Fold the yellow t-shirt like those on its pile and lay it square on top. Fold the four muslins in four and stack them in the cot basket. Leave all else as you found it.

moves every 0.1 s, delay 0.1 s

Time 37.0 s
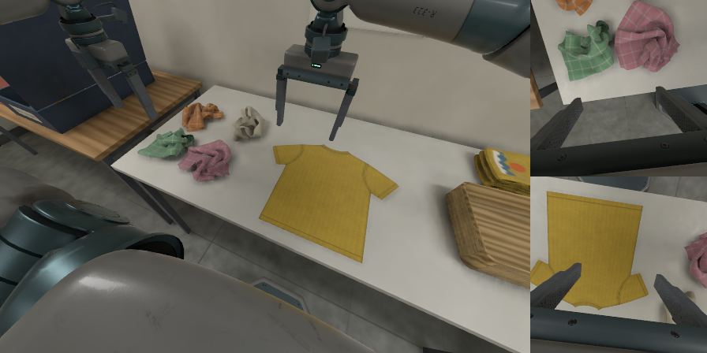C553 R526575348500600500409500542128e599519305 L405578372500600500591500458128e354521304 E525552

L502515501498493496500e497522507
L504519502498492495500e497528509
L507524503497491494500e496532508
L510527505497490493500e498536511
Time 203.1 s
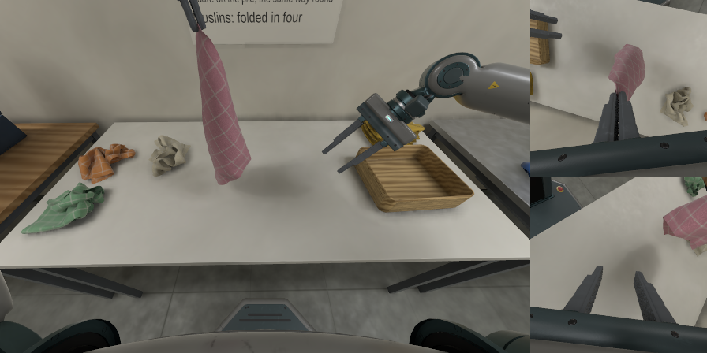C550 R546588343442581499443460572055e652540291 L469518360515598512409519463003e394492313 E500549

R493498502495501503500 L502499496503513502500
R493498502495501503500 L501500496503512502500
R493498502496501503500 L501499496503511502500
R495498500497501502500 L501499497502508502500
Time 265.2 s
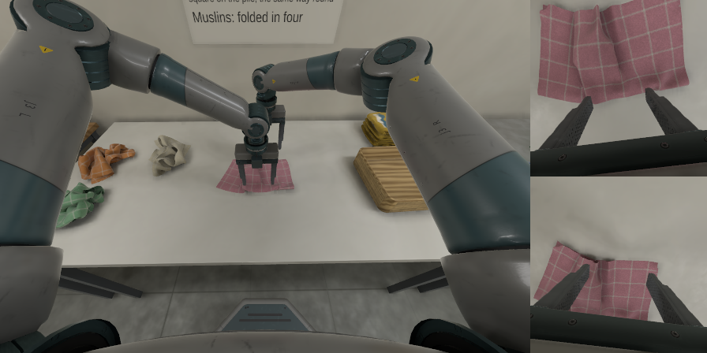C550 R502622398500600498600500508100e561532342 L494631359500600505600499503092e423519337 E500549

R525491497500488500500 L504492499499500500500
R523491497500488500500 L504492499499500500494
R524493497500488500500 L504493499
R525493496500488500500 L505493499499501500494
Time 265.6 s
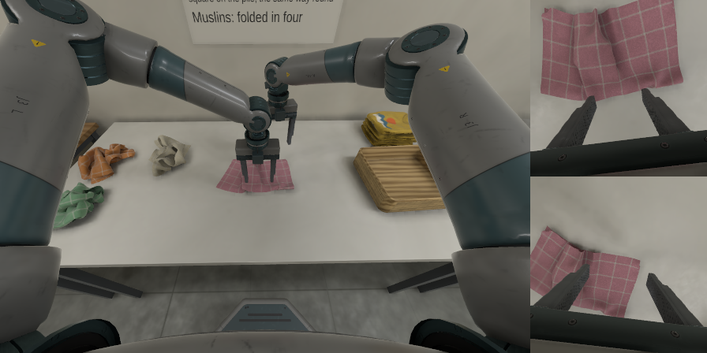C550 R512618398500600498598500522100e570528340 L495628359500600504600500503080e424518337 E500549

R526493497500488500500 L506494499
R526493497500488500500 L506494500499501500494
R526494497501488500500 L506495500
R526494496500488500500 L507495499499500500494
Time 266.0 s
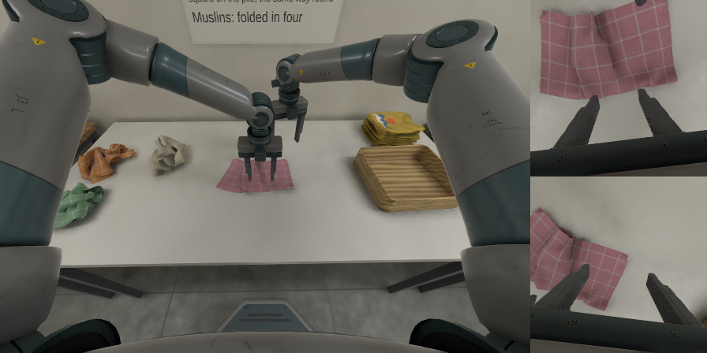C550 R520616398500600499593501536100e578526339 L497626359500600503600500502068e425517337 E500549

R526494496500488500500 L507495499
R527494496500488500500 L508495499499501500494
R526494496501488500500 L507496500
R525494495501487500500 L508497499499501500495
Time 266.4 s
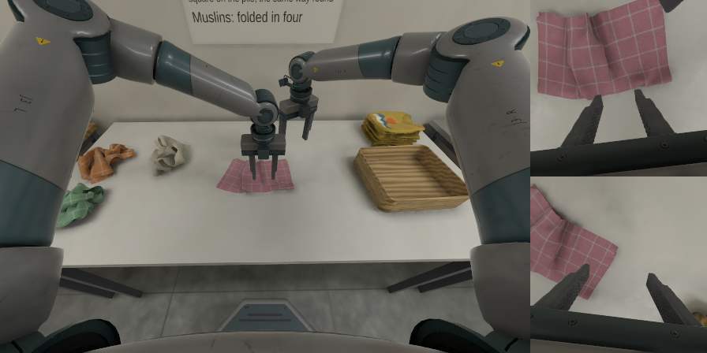C550 R529614397500600499587500549100e586525337 L499624360500600502600500501056e426517337 E500549

R524493495500488500500 L508498499
R524493496500488500500 L508498499500500500496
R523493496501488501500 L508498500500500500500
R521493496501488502500 L507498500
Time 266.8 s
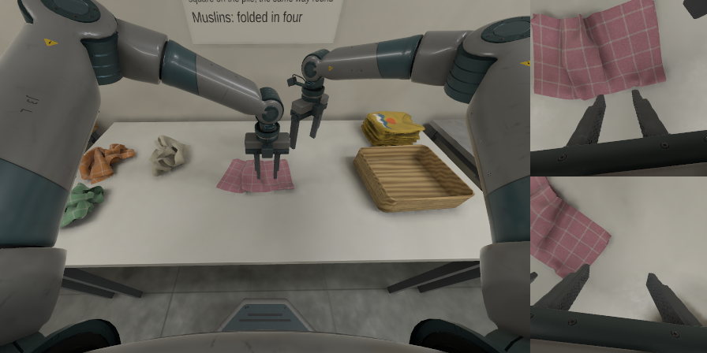C550 R538612395500600500579500562100e594525334 L502624360500600501600500500047e429518337 E500549

R514494497 L505498499
Re503500499 L502499499500501500500
R501498499500499500500
hold
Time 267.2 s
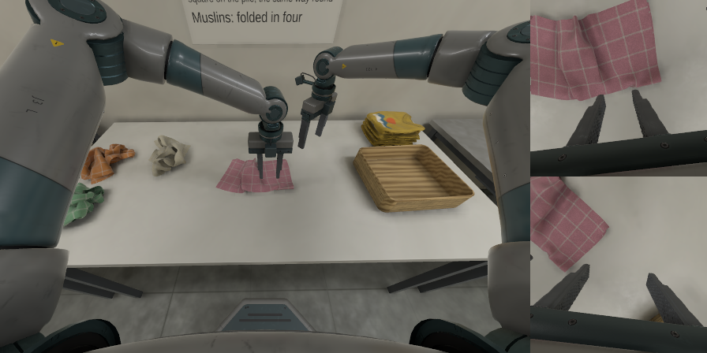C550 R543611395498600501572501569100e600525332 L504623360500600501600500500047e430518338 E500549

hold
hold
hold
hold
L498499499
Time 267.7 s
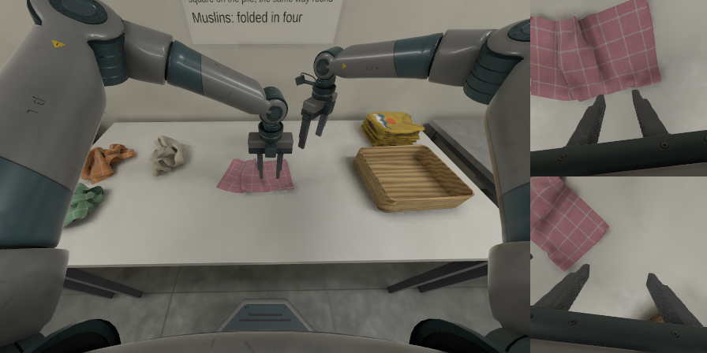C550 R544611395498600501572501570100e600524332 L504623360500600500600500500047e430518338 E500549

hold
hold
hold
hold
R506497497501496501497 L503499499500500500497
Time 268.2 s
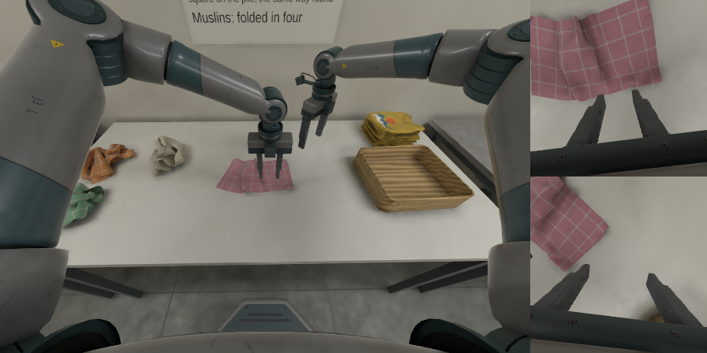C550 R544611395498600501572501570100e600524332 L504623360500600500600500500047e430518338 E500549

R513494496502492502500 L505499499
R519492496502489504496 L508499499
R520491496503488506493 L509499500
R519491496503488507500 L509500500
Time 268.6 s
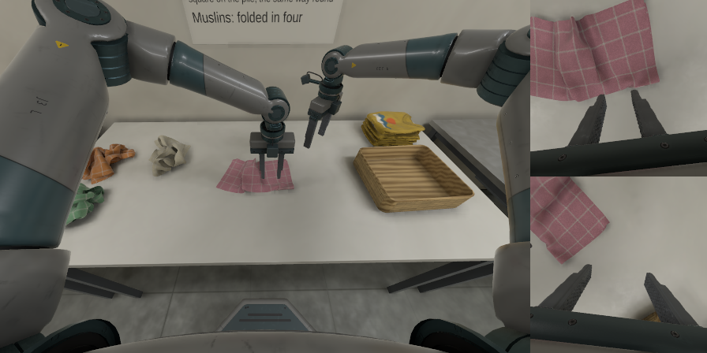C550 R548609394495600502565502576090e605524329 L506623360500600500600500500044e432518338 E500549

R519491495503488508496 L509500500
R518490495503488508500 L509500500e512504502
R518490495503489508496 L510500500e511502501
R518490495503489507500 L510501500e512502501
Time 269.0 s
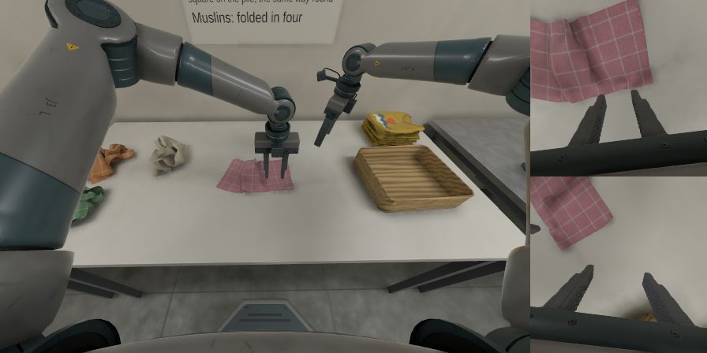C550 R555606393485599505553504585082e616526324 L509624360500600500600500500044e435519338 E500549

R517490495503489507497 L510501500
R517490495503488507500 L511501500
R516490495503488508496 L511501501
R517490495503488508500 L511501500
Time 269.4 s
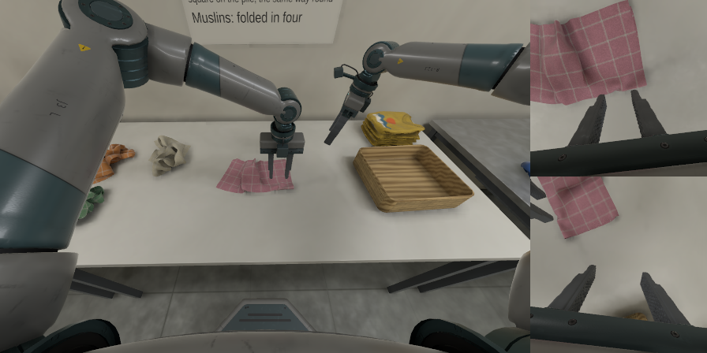C550 R561603392476597506540505591075e624529318 L513624361500600500600500500044e439519339 E500549

R517489495503488508497 L511502500
R515489495503489507500 L512502500
R513490495503489507496 L511503501
R513490495503490506500 L511503500
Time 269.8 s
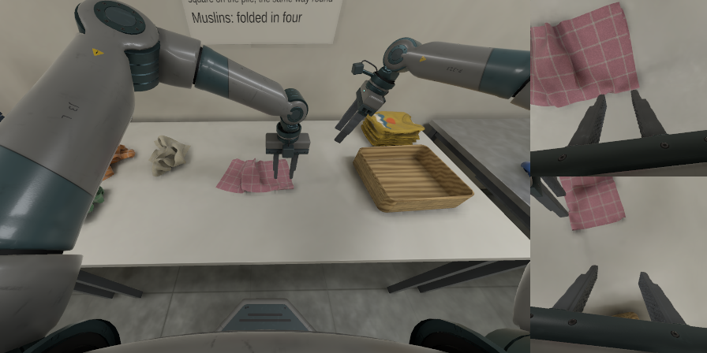C550 R567600390466594505527504596068e631532313 L517625361500600500600500500044e442521339 E500549

R513490495503490507496 L511503501
R515489494503489507500 L513503501
R516488493503487508497 L515504501
R515488493503487508500 L515504501
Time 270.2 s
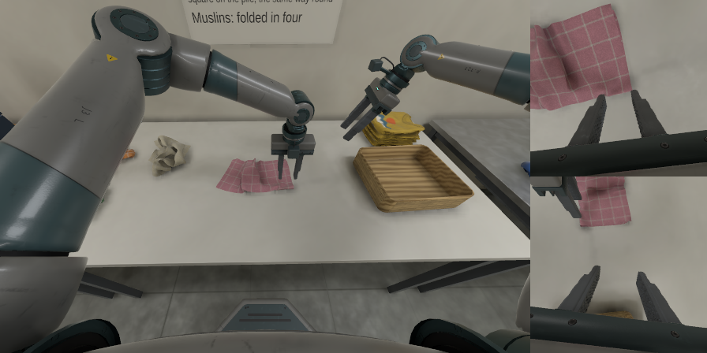C550 R572597389458591504514503599061e636535309 L521627362500600500600500500044e446523339 E500549

R512489494503489507500 L512504500
R508492496502493505500 L508502500
R504494497501495503500 L505501499
L502500499
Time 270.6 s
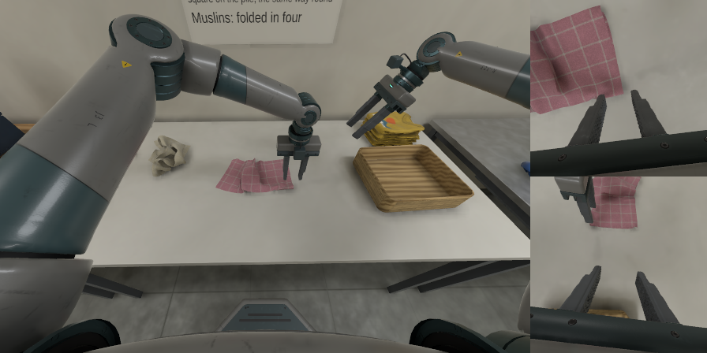C550 R576594387451587501502500600061e639538307 L525628362500600500600500500044e450525340 E500549

hold
hold
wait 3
R498498499e497498503
Re497496502
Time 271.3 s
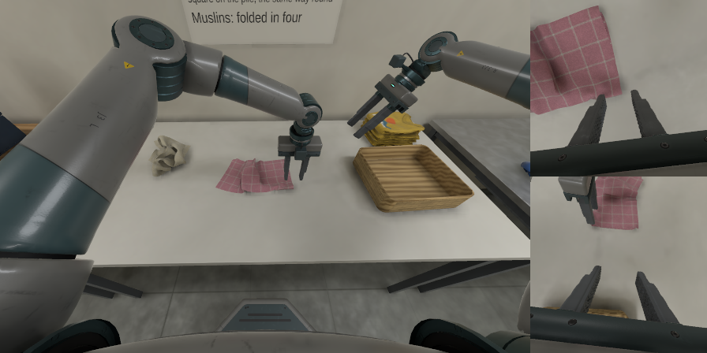C550 R576593387450586500500500600061e639538307 L526628362500600500600500500044e451526340 E500549

hold
hold
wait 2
L498502499500499500500e502501500
L496506499500498500500
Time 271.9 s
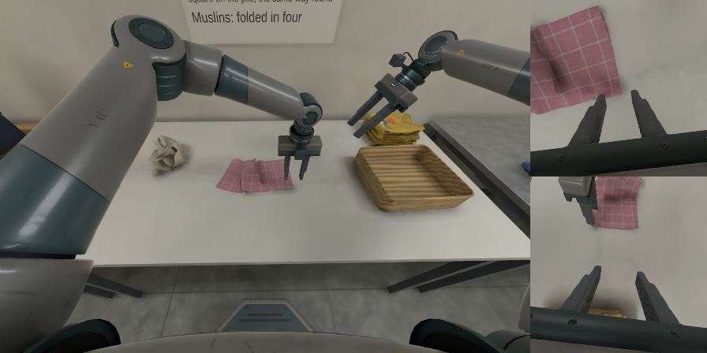C550 R576593387450586500500500600061e639536307 L526628362500600500600500500044e451526340 E500549

L494512499500497500500
L493517499500495500497
L494520499500495500500
L495521499500496500500
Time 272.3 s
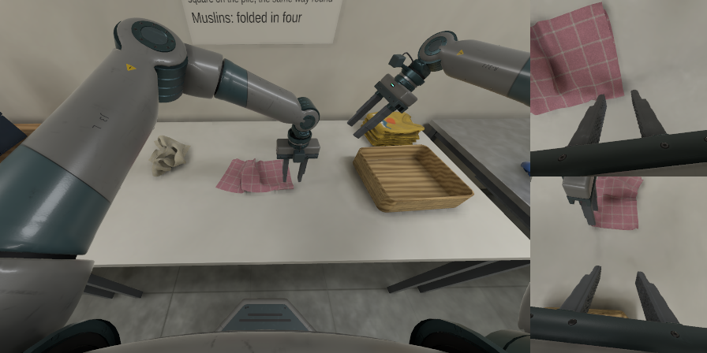C550 R576593387450586500500500600061e639536307 L525631362500600500600500502044e451527340 E500549

L498520499
L499519499
L499516499
L499513499e504510501
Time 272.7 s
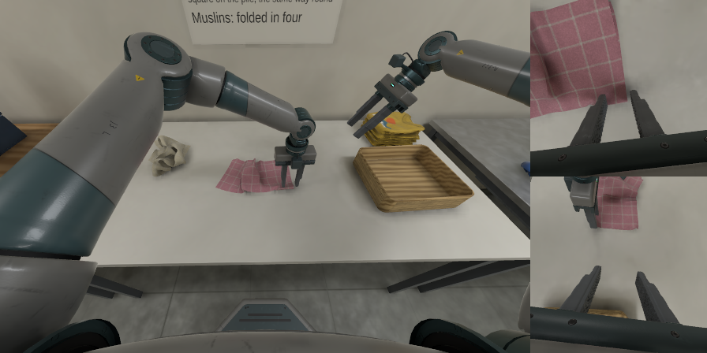C550 R576593387450586500500500600061e639536307 L524639362500600500600500506041e451532341 E500549

L498509499e504508501
L499505499e502504500
L500502499
L499502499500500499496
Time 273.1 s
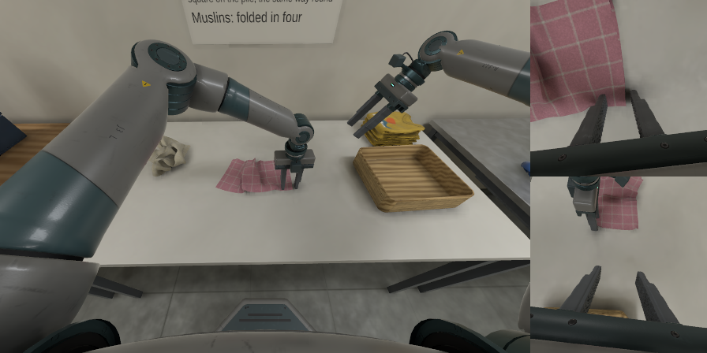C550 R576593387450586500500500600061e639536307 L524643362500600500600500507041e452534341 E500549

hold
L498501499500500499495
L497502499
L497502498500500500494
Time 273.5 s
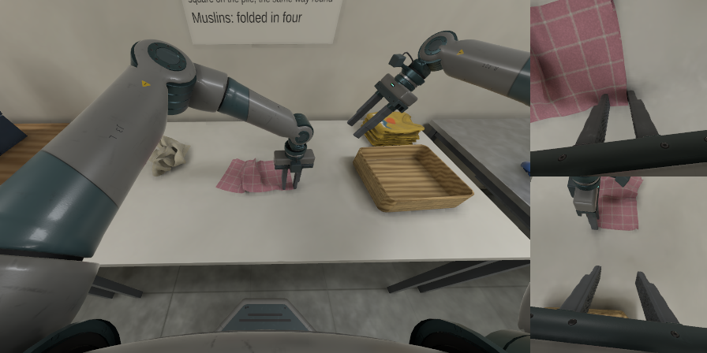C550 R576593387450586500500500600061e639536307 L524643363500600500600500507032e452534341 E500549

L496502498
L496502498500500500496
hold
L496502499500500500494
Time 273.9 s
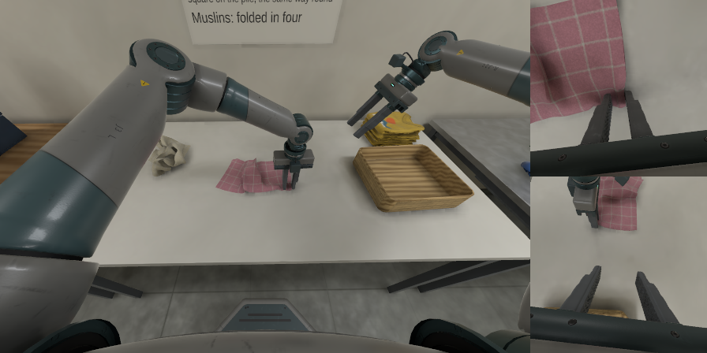C550 R576593387450586500500500600061e639536307 L523643363500600500600500507024e451533341 E500549

L496502499
L496502499500500500495
R499499499 L495502499
L496502499500500499496
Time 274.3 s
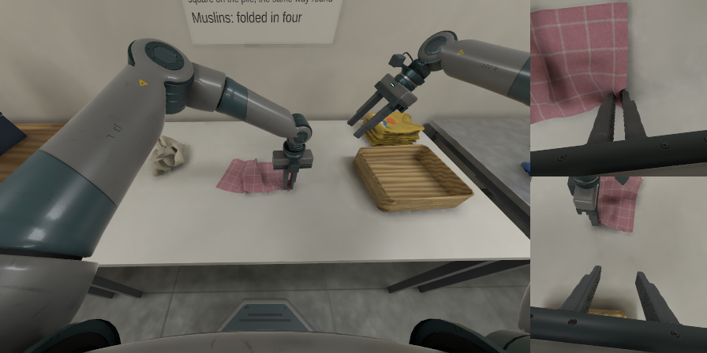C550 R576593387450586500500500600061e639536307 L522643363500600500600500507013e451533342 E500549

L495502499
L496502499500500500497
L496502498
L496502498500500500504
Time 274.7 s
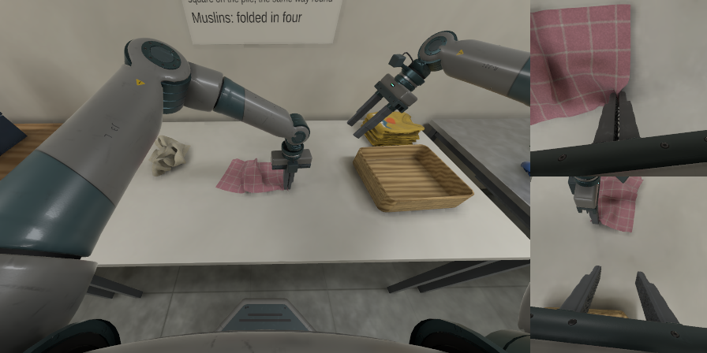C550 R576593387450586500500500600061e639536307 L521643363500600500600500507003e450533342 E500549

hold
hold
hold
L498502499500500501495
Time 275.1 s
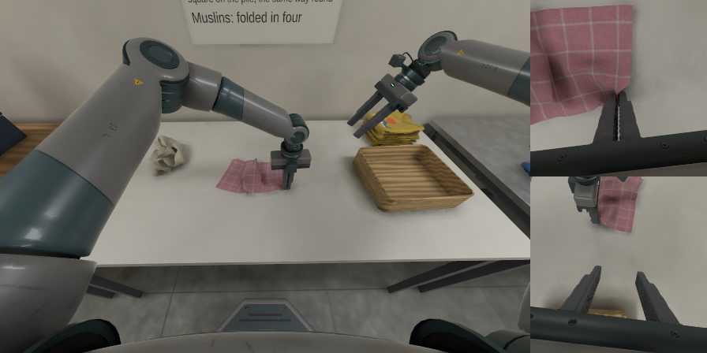C550 R576593387450586500500500600061e639536307 L521643362501600500600499507004e449533342 E500549

hold
hold
hold
hold
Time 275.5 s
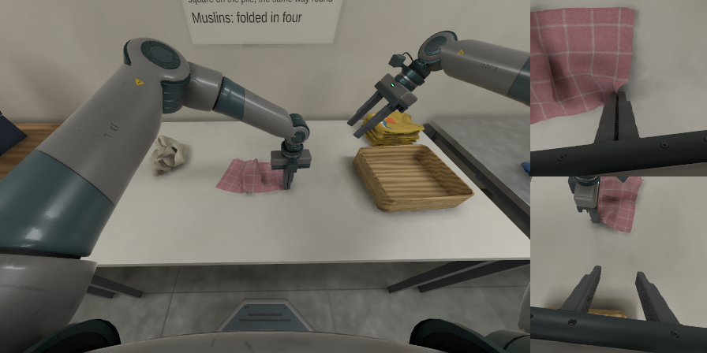C550 R576593387450586500500500600061e639536307 L521643362500600500600500507002e449533342 E500549

hold
R498499499 L498501499
L498500499
L498499499500501500500
R498498498 L498496499
R497497498500500501500 L498493499
R496496497 L498490499500501500500
R496496497 L498488499500502500500
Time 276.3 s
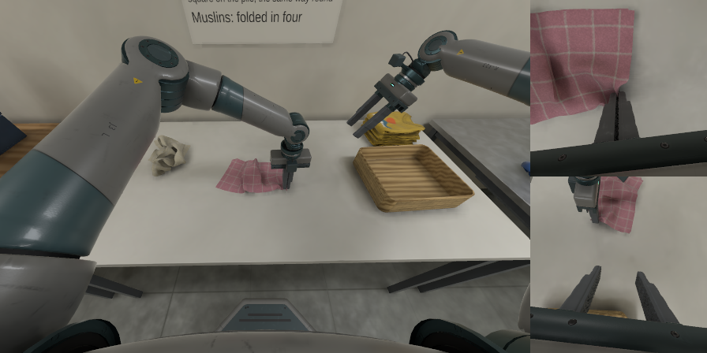C550 R576593387450586500500500600061e639536306 L520642362500600500600500506002e449533341 E500549

R496497497500500501500 L498487499
R495496497500500502500 L497485499500503500500
R495496496 L497483499500503500500e497490498
R494496496500500502500 L496481500500503500500
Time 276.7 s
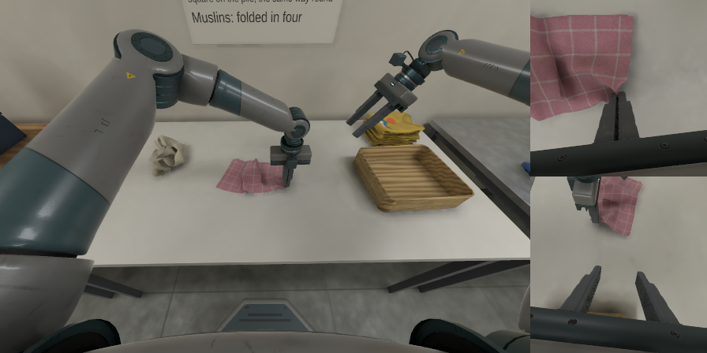C550 R575592387448586500500500600061e639536306 L520638362500600500600500504002e448530341 E500549

R493495496500500502500 L496480500500503500500
R493495496500500503500 L495479499500504500500
R493495496500500503500 L495477499500504500500
R493495495500500503500 L495475500500504500500
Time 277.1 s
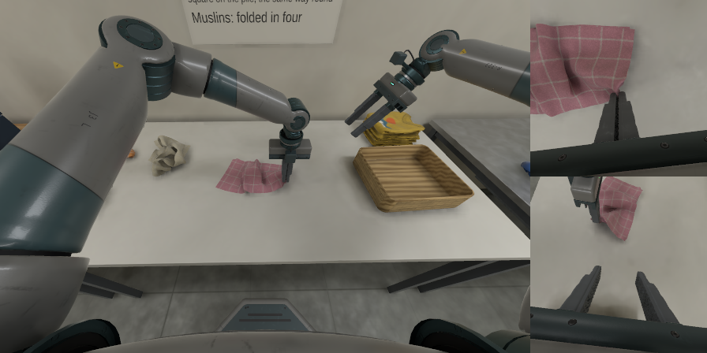C550 R572591386446584500500500600061e640537306 L519631363500600500600500499002e446526340 E500549

R492494495500499503500 L494475500500504500500
R492494495500499503500 L494475500500504500500
R492494495 L493475500500504500500e493488497
R492495495500500503500 L493475500500504500500e494487496
